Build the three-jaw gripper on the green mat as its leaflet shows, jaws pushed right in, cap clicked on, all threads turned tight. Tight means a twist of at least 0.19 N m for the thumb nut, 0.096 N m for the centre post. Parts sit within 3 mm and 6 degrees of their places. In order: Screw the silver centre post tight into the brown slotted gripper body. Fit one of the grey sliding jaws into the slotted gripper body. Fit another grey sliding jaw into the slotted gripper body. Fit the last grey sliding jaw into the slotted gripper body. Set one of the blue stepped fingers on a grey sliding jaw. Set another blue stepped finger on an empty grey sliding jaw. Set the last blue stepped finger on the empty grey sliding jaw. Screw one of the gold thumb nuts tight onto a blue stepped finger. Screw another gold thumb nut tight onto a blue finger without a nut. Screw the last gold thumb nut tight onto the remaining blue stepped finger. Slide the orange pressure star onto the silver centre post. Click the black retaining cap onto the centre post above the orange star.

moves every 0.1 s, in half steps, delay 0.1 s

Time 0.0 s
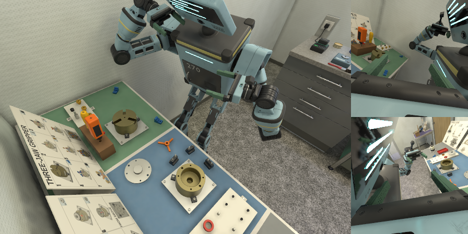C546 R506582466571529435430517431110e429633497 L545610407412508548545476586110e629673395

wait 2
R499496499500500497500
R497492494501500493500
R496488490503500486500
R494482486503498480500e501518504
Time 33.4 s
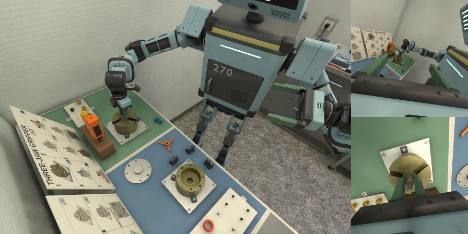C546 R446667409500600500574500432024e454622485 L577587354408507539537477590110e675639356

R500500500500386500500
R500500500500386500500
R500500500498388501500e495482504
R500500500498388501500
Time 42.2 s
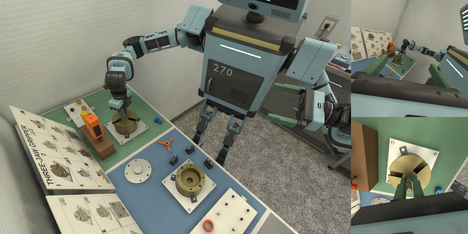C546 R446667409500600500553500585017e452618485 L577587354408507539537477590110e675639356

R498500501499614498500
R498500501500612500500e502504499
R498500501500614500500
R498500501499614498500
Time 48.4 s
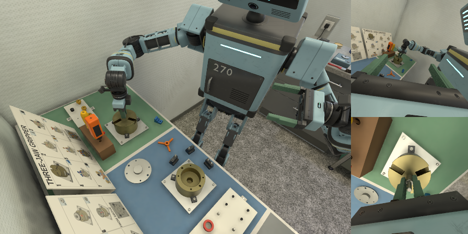C546 R446667409500600500520500598017e452616485 L577587354408507539537477590110e675639356

R498500501499608498500
R498500501499610498500
R498500501502608499500
R498500501502608499500
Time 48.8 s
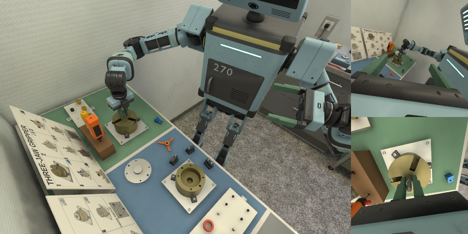C546 R446667409500600500579500562017e453617485 L577587354408507539537476590110e675639357

R498500501500608500500e501504502
R500500503500608500500
R500500503499608498500
R500500503499608498500
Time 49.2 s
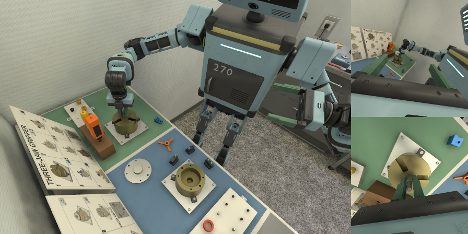C546 R446667409500600500599500487017e453619485 L577587354408507539537476590110e675639357

R500500503502608499500
R501500502502608499500
R501500502502608499500
R501500502500608497500
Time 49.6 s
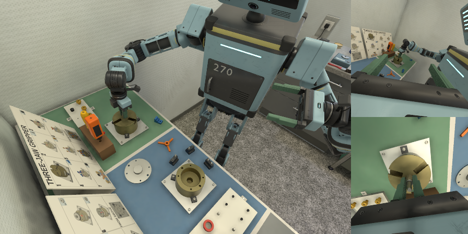C546 R446667409500600500559500419017e454622485 L577587354408507539537477590110e675639356

R501500502499606498500e503508500
R501500502500608500500
R501500502500608497500
R501500502500610497500
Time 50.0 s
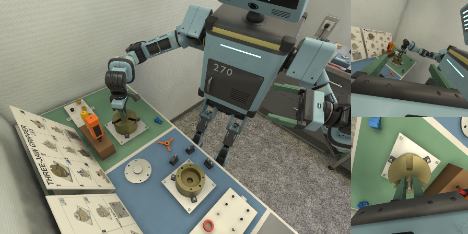C546 R446667409500600500474500404017e455625484 L577587354408507539537476590110e675639356

R501500502500608500500
R501500502500600500500
R501500502502564499500
hold
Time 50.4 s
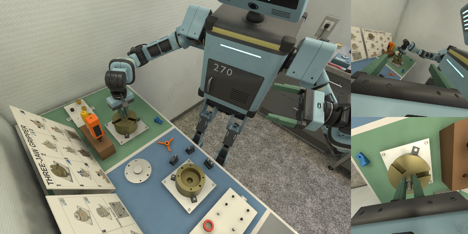C546 R446667409500600500422500438017e457628483 L577587354408507539537477590110e675639356

R501500502500504500500
hold
R501500502500500500510
hold
hold
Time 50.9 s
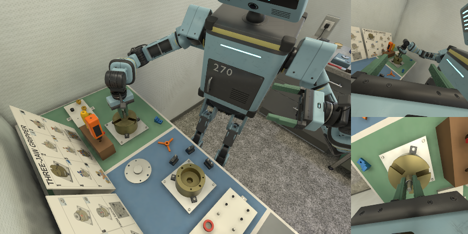C546 R446667409500600500419500442022e457629483 L577587354408507539537477590110e675639356

hold
R502498499
R502482499500498500500e494486499
R503464497500492500500e486470499
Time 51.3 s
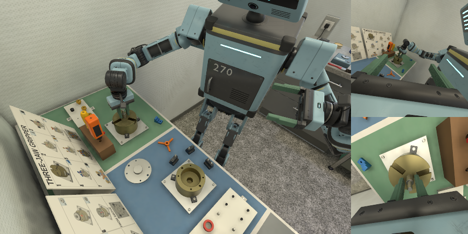C546 R446667409500600500419500442027e457629483 L577587354408507539537476590110e675639356

R512456493498478501500e483464498
R525460490498460504500e485464497
R538470484498438507500e488468495
R549484480498422507507
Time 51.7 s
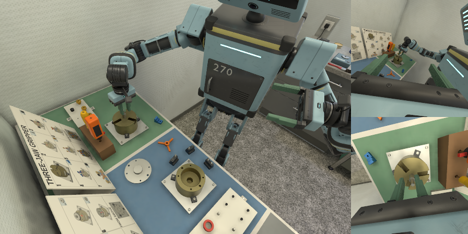C546 R450658408498600499433498425027e454622483 L577587354408507539537477590110e675639356

R556496480499414508500
R556498477499410508500
R556500477500410510500
R557504478502410512500
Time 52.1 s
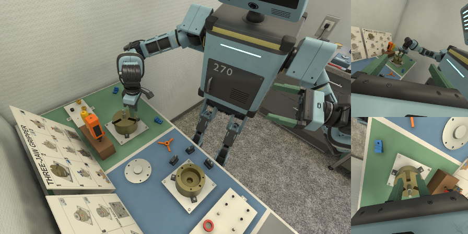C546 R461657403494600496492495400034e454620480 L577587354408507539537476590110e675639357

R557504478502410512500
R557504478505412512500
R556504477506412513500
R555504478504412515500e502496465
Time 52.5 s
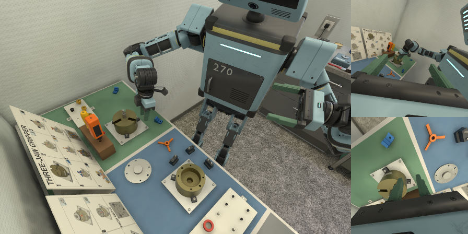C546 R474658399489599492556500417034e454622474 L577587354408507539537477590110e675639357

R556506480507412515500e502494465
R557506478508412516500
R556506477508414516500
R557510478510412518500
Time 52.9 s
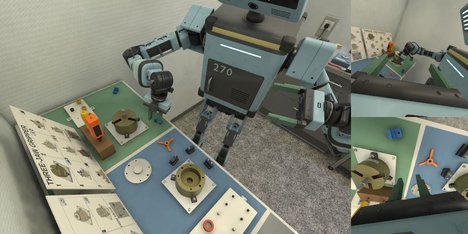C546 R486659394484598488594512469034e455621466 L577587354408507539537477590110e675639356

R556508480511412519500
R557508478514414520500
R557510478514414520500
R556510477515414521500
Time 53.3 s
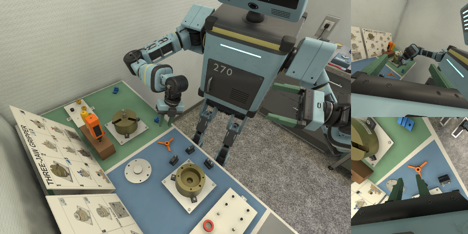C546 R498661389479597485591525533034e458621455 L577587354408507539537477590110e675639356

R556510477515414521500e518482443
R557512478516414523500
R556514480518414524500
R556516480520416525500
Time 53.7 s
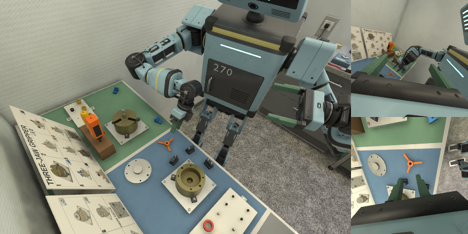C546 R511664384473594480541529587034e464617440 L577587354408507539537477590110e675639356

R557516478520416525500
R557518478520416525500
R555522478520418525500
R549526480520426525500
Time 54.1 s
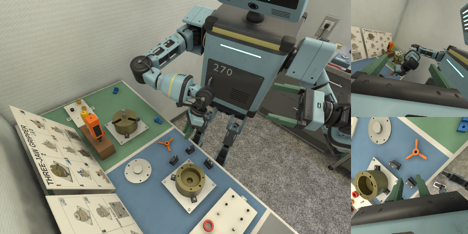C546 R522668380470593477484519597034e470614430 L577587354408507539537477590110e675639356

R543528486518438522500
R534528488513452515500
R521524491509468511500
R512516495505482506500
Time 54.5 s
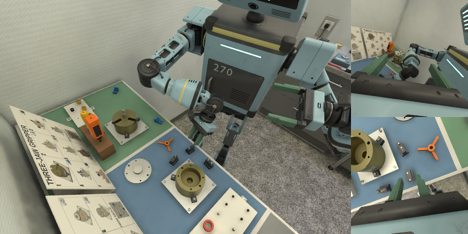C546 R530674377467591475444502583034e478612421 L577587354408507539537477590110e675639356

R506508498503492503500
hold
hold
R498500501
hold
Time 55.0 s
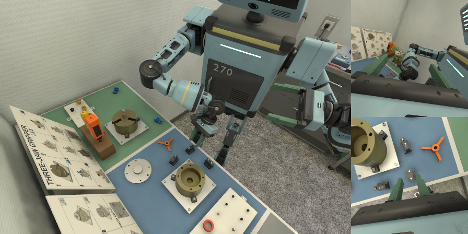C546 R531675376466591475439500579034e480613419 L577587354408507539537477590110e675639356

hold
hold
R493512498
R488522495
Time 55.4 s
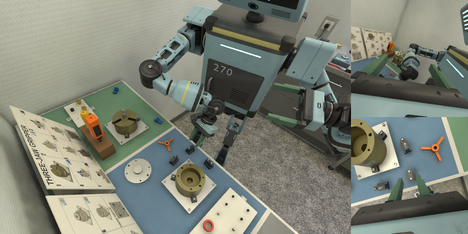C546 R531676376466591475439500580034e480613419 L577587354408507539537477590110e675639356

R488534495
R489538493497500500500
R493534495
R496520495
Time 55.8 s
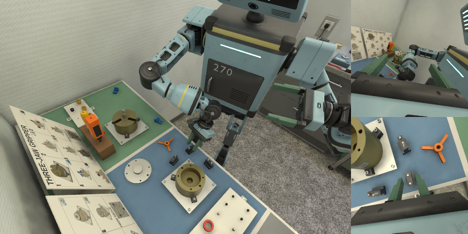C546 R529683375466591474440500580034e480616421 L577587354408507539537476590110e675639356

R499510498
hold
hold
R501498502500500500466
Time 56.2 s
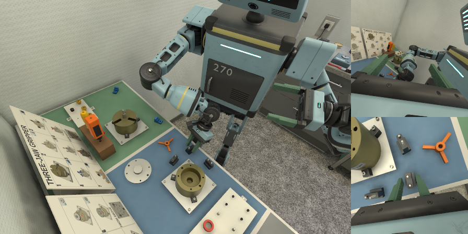C546 R528685375466590474440501580034e480617421 L577587354408507539537477590110e675639356

hold
hold
hold
hold
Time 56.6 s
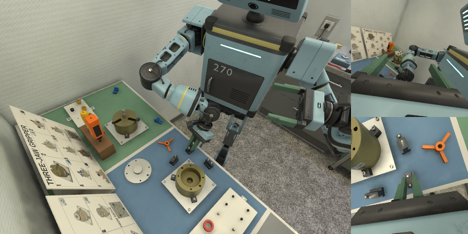C546 R528685375466590474440500580015e480617421 L577587354408507539537477590110e675639356

hold
R493478501
R481454503e479466507
R458434509e460448520
R436426514
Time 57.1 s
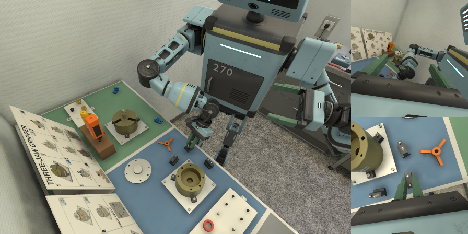C546 R526678375467590474439501580015e478614422 L577587354408507539537477590110e675639356

R413428520502498499500
R398436525
R390448527501498502500
R384454526501496502500
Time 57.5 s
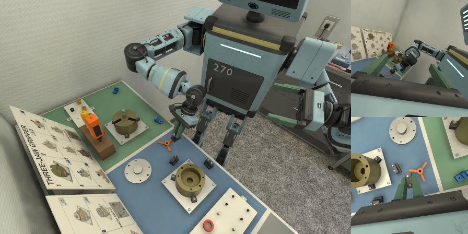C546 R507664380467591474438501579015e464602434 L577587354408507539537477590110e675639357

R384460526
R382466527500498500500
R379468530500498503500
R381472529500498503500
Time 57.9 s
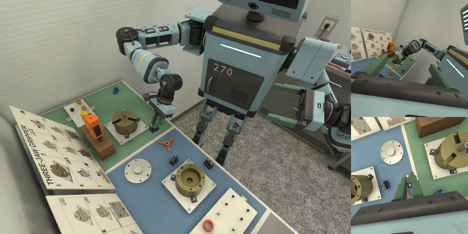C546 R481656386468591473436500577015e452595456 L577587354408507539537477590110e675639357

R379474530500498500500
R379476530500498500500
R379478530501496502500e494484575
R379482530e498486564
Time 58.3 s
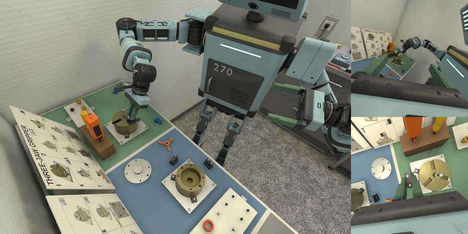C546 R456651392468591473435500576015e448592477 L577587354408507539537477590110e675639357

R381484529498498501500
R382490527498498501500
R398510525501498502500
R423530520501498502500
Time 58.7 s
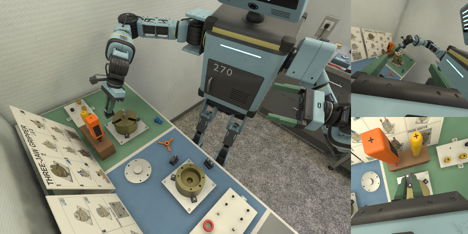C546 R431649398469591472433500575015e448590489 L577587354408507539537477590110e675639356

R455552511
R481566503
R506564492
R520554483
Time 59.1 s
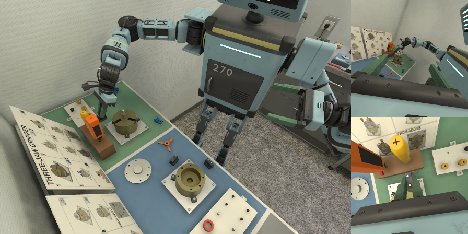C546 R422661399469591472433500574015e448594489 L577587354408507539537476590110e675639356

R527536480e500506474
R531522477500498500500
R525508480
R520508486
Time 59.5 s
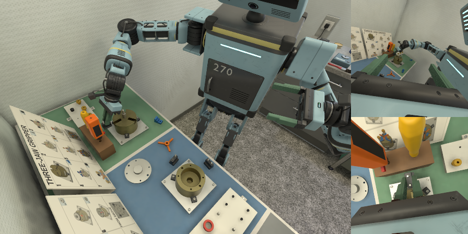C546 R428668395469591472432500574015e448596485 L577587354408507539537477590110e675639356

hold
hold
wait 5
R503500500
R507500502499500498500
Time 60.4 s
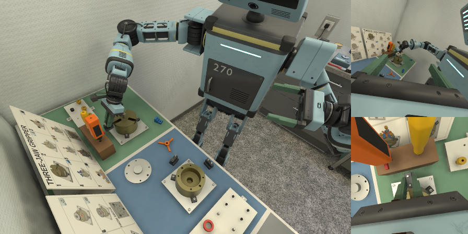C546 R429668394469591472432500574015e448597483 L577587354408507539537477590110e675639356

R509502505
R509502505
R509502505
R508500506
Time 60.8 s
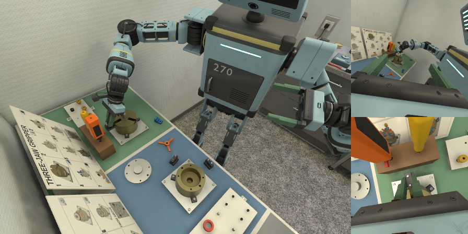C546 R431669395469591471432500574015e448597484 L577587354408507539537477590110e675639356

R508498509
R509498508
R509498508
R508500506
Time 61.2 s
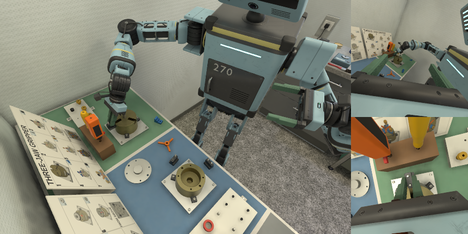C546 R432669396469591471432500574015e448597485 L577587354408507539537477590110e675639356

R508500506
R508498506
R509498508
R509498508
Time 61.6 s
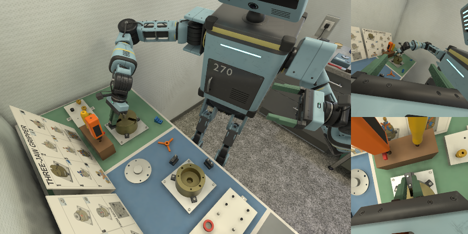C546 R434669398469591471432500574015e448597487 L577587354408507539537477590110e675639356

R508498506
R508498506
R508498506
R509498508
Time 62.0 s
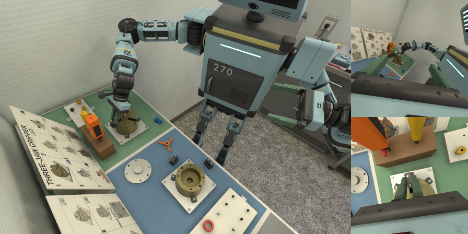C546 R436669399469591472432500574015e449597488 L577587354408507539537476590110e675639357

R508498506
R508498506
R509498508
R509498508
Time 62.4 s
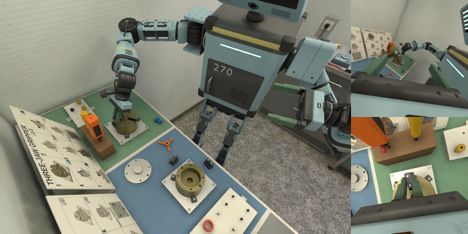C546 R437669401469591471432500574015e449597490 L577587354408507539537477590110e675639356

R508498506
R508498506
R508498506
R501498502500500500500
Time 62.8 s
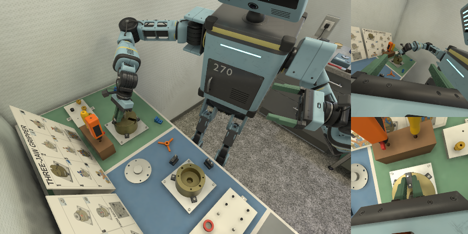C546 R439669402469590471433500574015e449597491 L577587354408507539537476590110e675639356

hold
hold
hold
R503498500
hold
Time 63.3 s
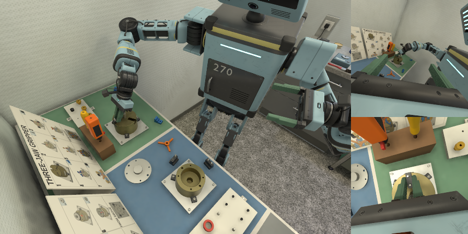C546 R439669402469590471433500574015e449597491 L577587354408507539537476590110e675639357

R503500500500500500510
hold
hold
hold
hold
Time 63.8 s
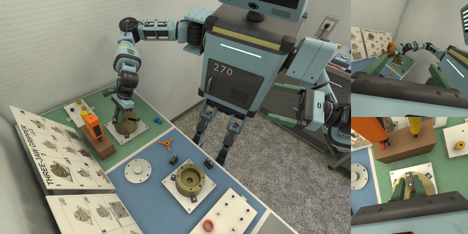C546 R439669402469590471433500574025e449597491 L577587354408507539537477590110e675639357

R503484497
R508462494
R524442485496498501500
R546436475493496504510
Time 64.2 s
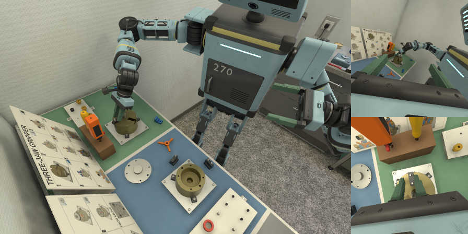C546 R440663401469590470432501574025e449596491 L577587354408507539537477590110e675639357

R569442461491496508500
R587456451490494510500
R598472442489492512500
R602486441488494510500e502502418
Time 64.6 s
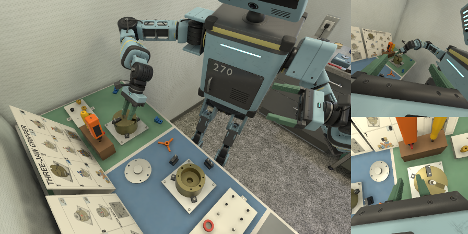C546 R456652392464586463429501571035e448594486 L577587354408507539537476590110e675639357

R605500442488494510500e507508406
R603506443486492511500e515516399
R605516444487492513500
R605522444487494513500
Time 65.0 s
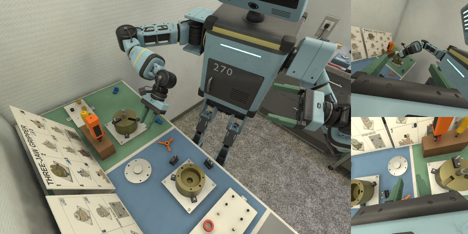C546 R478652380460578453426502567035e450596466 L577587354408507539537476590110e675639357

R602530444487494513500
R596538447488494510500
R590548452489494509500
R579558458490494510500
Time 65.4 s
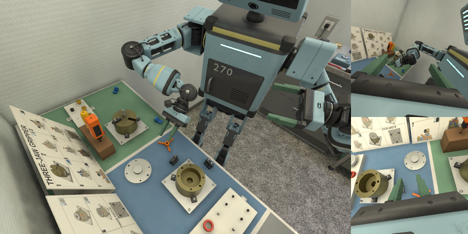C546 R499659368455570444423501564035e459605443 L577587354408507539537477590110e675639356

R560560469492496509500
R542554478494496505500e540534464
R524542488
R512528495
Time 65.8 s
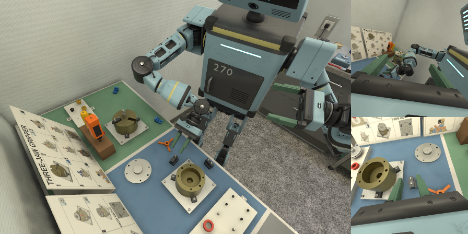C546 R511672362453565440421500561035e472615429 L577587354408507539537477590110e675639356

R504516499
hold
hold
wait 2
R490510498498500501500
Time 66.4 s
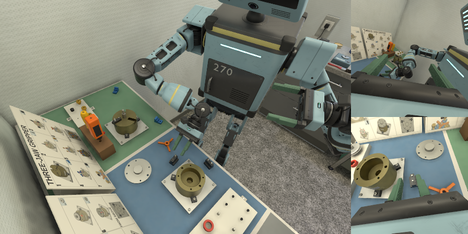C546 R512674362454565440421500561035e472617429 L577587354408507539537477590110e675639357

R484524493
R481536490500500503500
R483540486
R490534488
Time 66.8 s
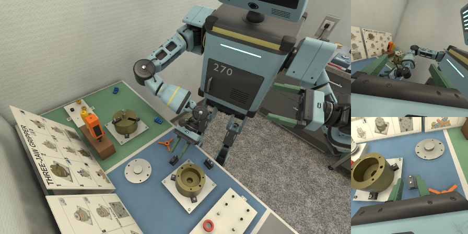C546 R508680360452564439421500561035e473619430 L577587354408507539537476590110e675639357

R494524492
hold
R499504498
hold
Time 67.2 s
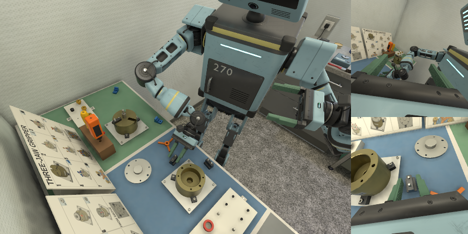C546 R507684358453564439421500561035e473621430 L577587354408507539537477590110e675639356

R500500500500500500466
hold
hold
hold
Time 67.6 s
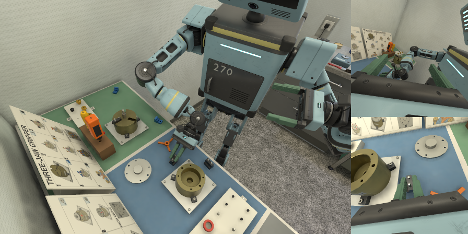C546 R507684358453564439421500561015e473621430 L577587354408507539537477590110e675639357

hold
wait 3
R492482506500506500500
R481462518500514500500
R460446536499530498500
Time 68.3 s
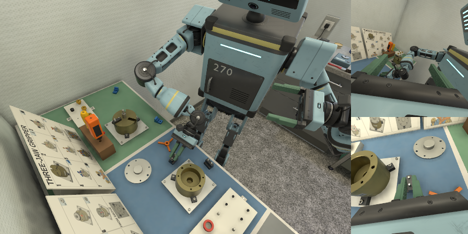C546 R505680360450564442424500565014e472619431 L577587354408507539537477590110e675639356

R442444556499544498500
R425450572500558500500e478488523
R414462584502568499500e477496529
R408472592502574499500e475502536
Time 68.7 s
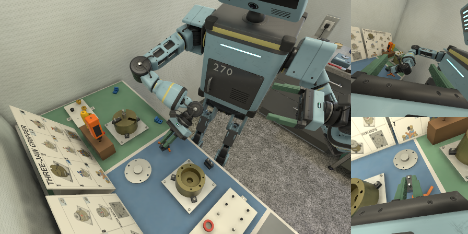C546 R493671372434564461449500586014e468617434 L577587354408507539537477590110e675639357

R409480597500574500500e471470524
R413484593498572501500e471432511
R420488585500570500500e473428512
R434496570500558500500e480454517
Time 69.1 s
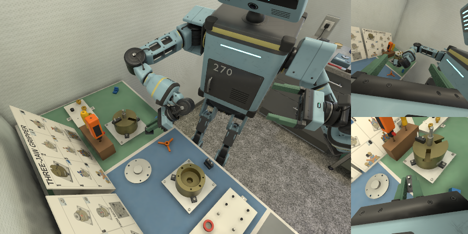C546 R474667392424564499499501600014e462611440 L577587354408507539537477590110e675639356

R451504556500544500500e485476520
R468506537500528500500e490486513
R481504521500516500500e497488505
R492504509503508500500
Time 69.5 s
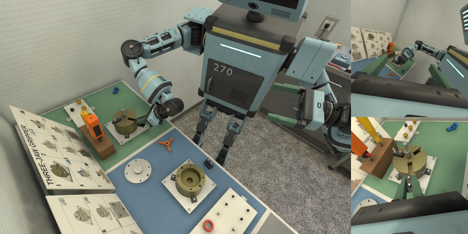C546 R465668403427565522528500596014e458603444 L577587354408507539537476590110e675639357

hold
R502500499500500500500
hold
hold
